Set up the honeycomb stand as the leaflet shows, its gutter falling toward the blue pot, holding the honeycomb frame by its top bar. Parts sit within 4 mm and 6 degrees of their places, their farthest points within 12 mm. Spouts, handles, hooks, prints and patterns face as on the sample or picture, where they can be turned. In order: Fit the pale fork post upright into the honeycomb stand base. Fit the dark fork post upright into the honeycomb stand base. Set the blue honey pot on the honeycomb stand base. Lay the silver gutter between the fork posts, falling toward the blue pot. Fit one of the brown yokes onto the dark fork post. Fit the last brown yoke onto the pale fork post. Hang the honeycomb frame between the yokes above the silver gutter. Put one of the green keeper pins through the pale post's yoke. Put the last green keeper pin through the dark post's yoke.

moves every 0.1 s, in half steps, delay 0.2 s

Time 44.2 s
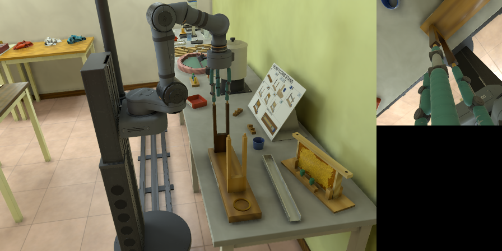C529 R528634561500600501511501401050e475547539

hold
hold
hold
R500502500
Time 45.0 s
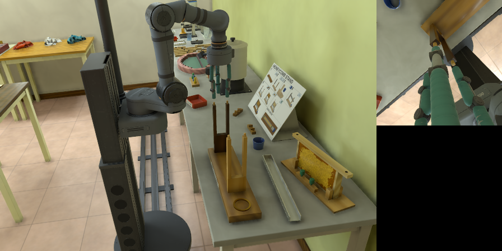C529 R528633561500600501511501401050e475546539

R500516500
R498518499
R498518499
R497520501
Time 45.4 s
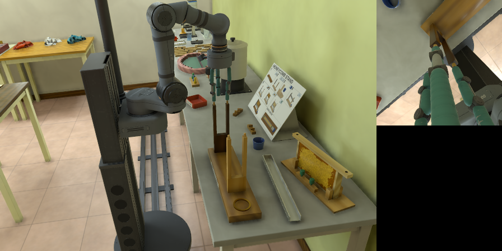C529 R528637561499600501510501401050e476546539

R498526499501502503500
R498530499
R498532499
R498524499
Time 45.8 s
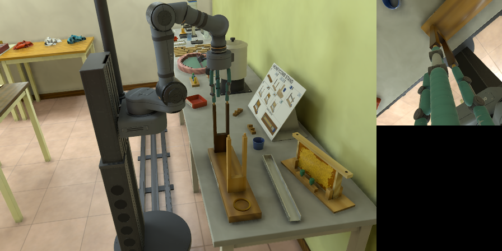C529 R528637561501600501511501401052e476546540

R498514499
R498498499504500502500
R498482499502500501500
R500474500
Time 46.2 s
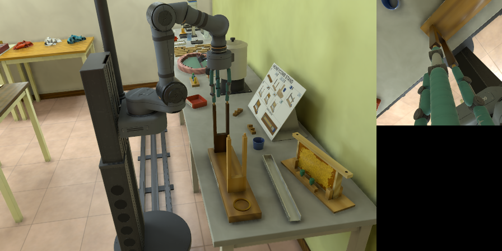C529 R528637561500600500510500401050e476547540

R500476500501500498500
hold
hold
R502500501
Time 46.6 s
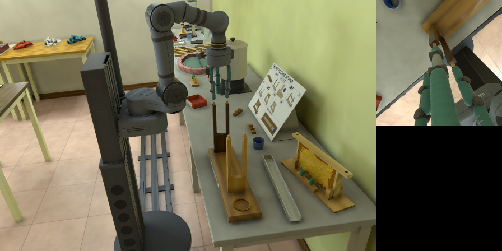C529 R528633561501600501510501401050e474547539

hold
hold
R499504502
R499508502
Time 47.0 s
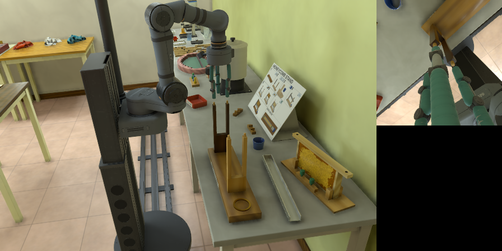C529 R529632561501600501510501401050e474547539

R500512500
R500514500
R500516500501500503500
R500518500
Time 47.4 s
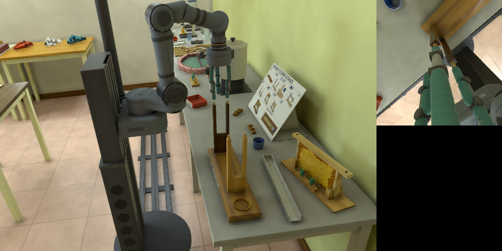C529 R528634561501600501510501401050e475547539

R500518500
R500516500
R497522501501502503500
R497528501
